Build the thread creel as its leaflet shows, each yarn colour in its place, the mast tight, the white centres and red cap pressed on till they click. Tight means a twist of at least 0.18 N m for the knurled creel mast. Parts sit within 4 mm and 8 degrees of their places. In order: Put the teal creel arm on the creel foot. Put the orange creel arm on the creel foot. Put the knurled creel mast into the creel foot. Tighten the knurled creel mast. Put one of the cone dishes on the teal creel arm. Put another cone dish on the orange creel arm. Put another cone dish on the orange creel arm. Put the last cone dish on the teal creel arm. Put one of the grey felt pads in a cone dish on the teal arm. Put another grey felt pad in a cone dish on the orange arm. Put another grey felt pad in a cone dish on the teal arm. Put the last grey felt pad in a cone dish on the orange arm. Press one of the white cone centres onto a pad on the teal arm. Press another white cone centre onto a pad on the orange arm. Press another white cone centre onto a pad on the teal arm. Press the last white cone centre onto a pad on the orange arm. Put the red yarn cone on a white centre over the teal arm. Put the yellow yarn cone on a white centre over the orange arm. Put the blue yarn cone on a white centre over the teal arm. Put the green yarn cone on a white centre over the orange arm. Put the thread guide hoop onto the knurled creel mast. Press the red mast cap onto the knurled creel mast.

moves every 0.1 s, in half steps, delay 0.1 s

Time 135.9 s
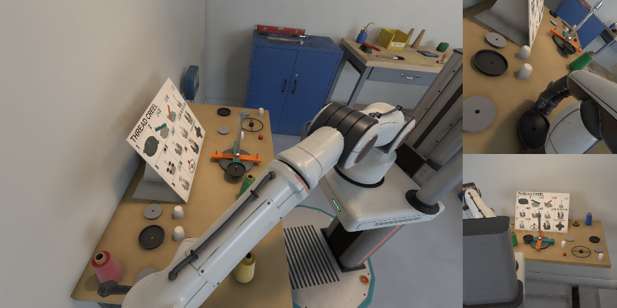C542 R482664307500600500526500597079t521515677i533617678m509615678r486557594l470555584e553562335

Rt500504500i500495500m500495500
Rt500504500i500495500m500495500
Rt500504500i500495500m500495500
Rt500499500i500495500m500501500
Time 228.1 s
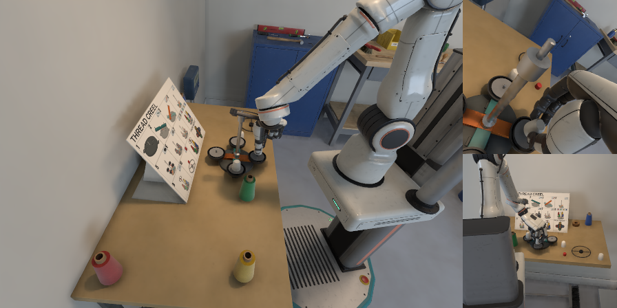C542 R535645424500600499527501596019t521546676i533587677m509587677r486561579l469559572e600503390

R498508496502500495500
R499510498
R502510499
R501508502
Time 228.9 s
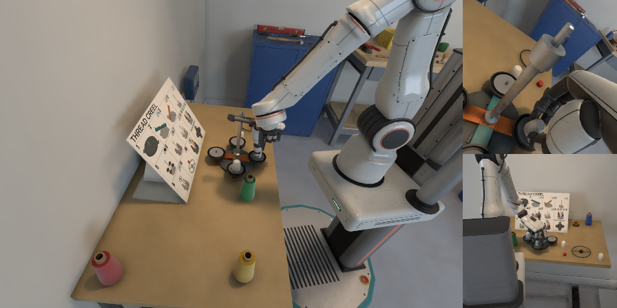C542 R535649424502600500527499596019t521546676i533587677m509587677r486561579l469559572e594504390

Rt501520494m499490495
hold
Rt501522493i498489497m500488495
R503506501t501519494i499491497m500489496
R503514501t502522493i498489497m500488495
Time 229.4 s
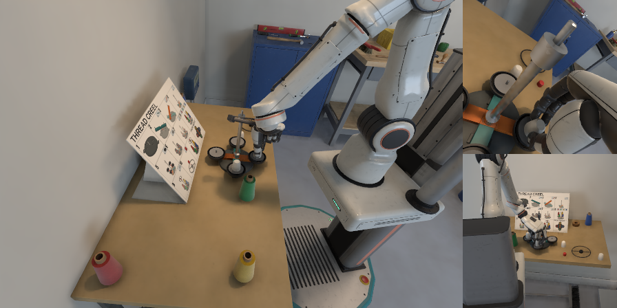C542 R534649424502600500527499596019t521546676i533587677m508587677r486561579l469559572e594504390

R502520499t502525491i498488496m499487494
R502524499t503528491m499487495
R502524499i498488496
R502524499t504527491
R502520499
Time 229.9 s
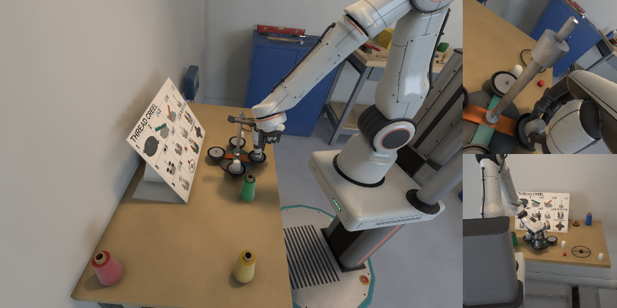C542 R534650424502600500527499596019t520547675i533586677m508587676r486561579l469559572e593504390

R502510499
R503502501
R503498501
R503496501
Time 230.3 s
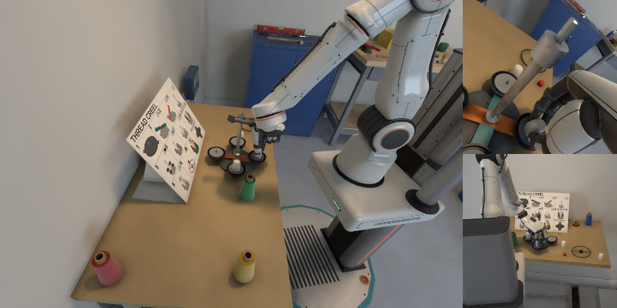C542 R535650424502600500527500596019t521547676i533587677m508587677r486561579l469559572e594504390

Rt503524492i498489496m500488495
Rt503525491i498488496
R500496500t503527491i498487496m500487495
hold
Rt501514496i499494498m500493497
R501498502t500499500i499500500m500499500
R501500502i500501500m500501500
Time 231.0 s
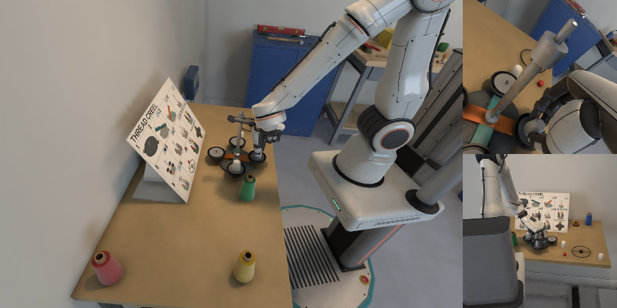C542 R535649424503600500527499596019t521547676i534587678m509587678r486561579l469559572e594504390

Rt500499500i500502500m500502500
Rt500499500i500502500m500503500
Rt500498500i500503500m500503500
R502498499t500494500i500506500m500506500r500498505l501498505
R502496499t501494500l500498505
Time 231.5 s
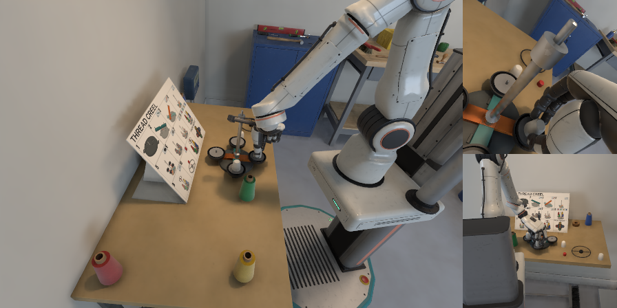C542 R535649424502600500527500596026t521543676i534590678m509591678r486561579l469559572e594504390

R500488500i500504500r500497509l501498508
R500478500r500499506l501499506
R501468506500498500500r500500505l500500504
R500460513500490500500r500500503l500500502
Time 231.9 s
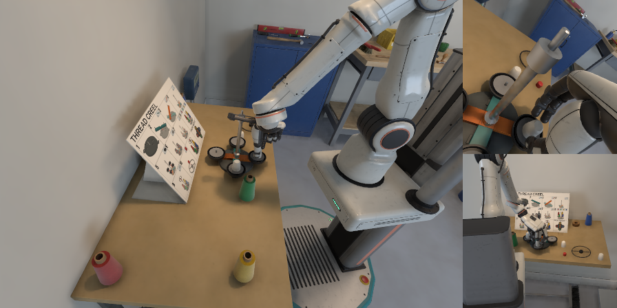C542 R535647424502600500527500596037t522538676i534596678m509596678r486558589l469556580e596504390

R498452532500476500500r500500503l500500502
R495444560500460500500
R496440580500448500500r500499502l501499502
R497440592503442501500
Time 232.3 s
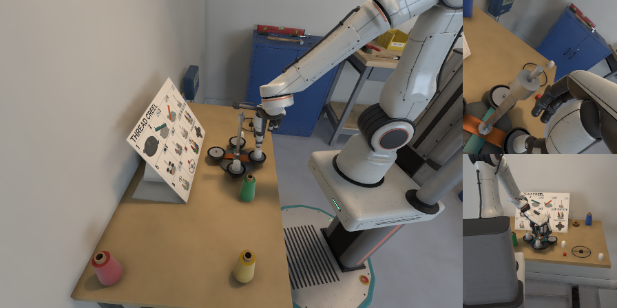C542 R534637431502600500509500600037t522537676i534596678m509596678r486558592l469556583e610501390

R499446596503446501500r500499501
R501454597503452501500
R506462597503458501500
R509472593504468503500
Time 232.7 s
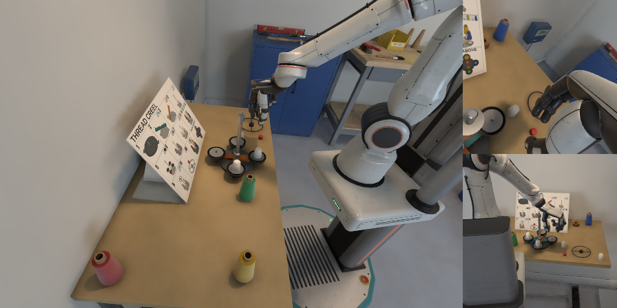C542 R533625452503600499468502595037t522537676i534596678m509596678r486557594l470555585e624502386

R511482590504478503500
R515490588504482503500
R517496592504488503500
R520504594503492501500
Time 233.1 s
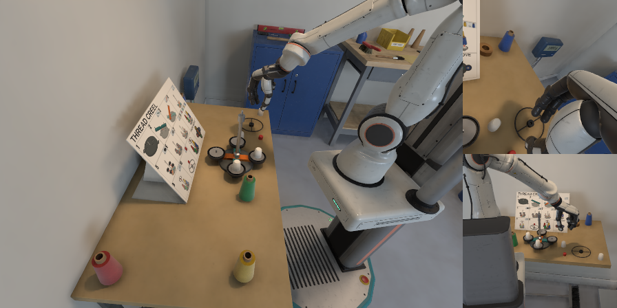C542 R535621471502600500449501586037t522537676i534596678m509596678r486557594l470555585e620501386

R523512595501494502500
R524520593501494502500
R525526590503496501500
R526530583503496501500
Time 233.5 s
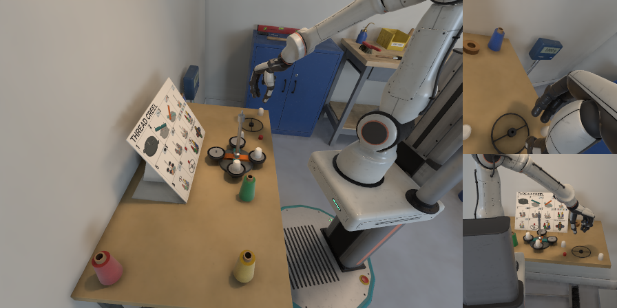C542 R540624492501600499444501583037t522537676i534596678m509596678r486557594l470555585e612502397

R525532572503494501500
R524534569503492501500
R522538565503492501500
R522544560501490502500
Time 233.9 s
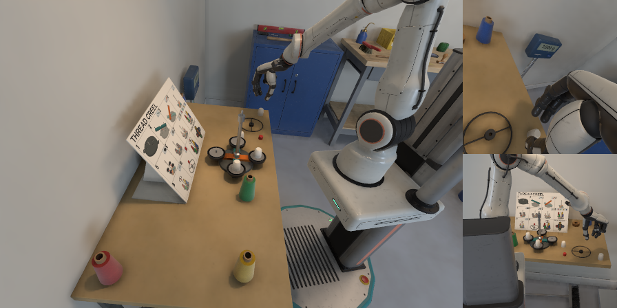C542 R545630508501600499439501580037t522537676i534596678m509596678r486557594l470555585e606504411

R521548559501488502500
R519552555501488502500
R516562548501490502500
R511560532501494502500
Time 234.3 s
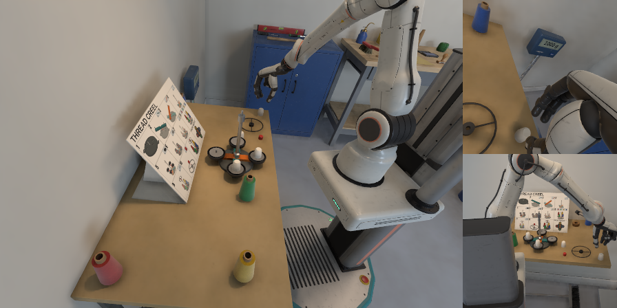C542 R550641522501600499432501574037t522537676i534596678m509596678r486557594l470555585e604510426

R505548515
R500530504503500501500
R500512500503500501500
R499502498
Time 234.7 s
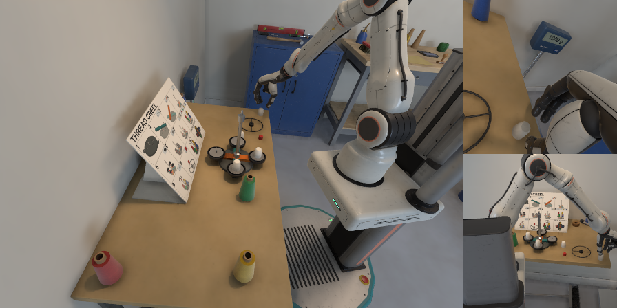C542 R552651527500600499430501571037t522537676i534596678m509596678r486557594l470555585e602515435

hold
hold
hold
hold
R500498496
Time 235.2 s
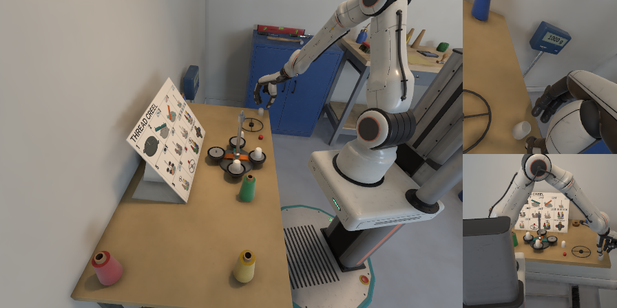C542 R551652527500600500430500571037t522537676i534596678m509596678r486557594l470555585e602516436

hold
R498498496
hold
hold
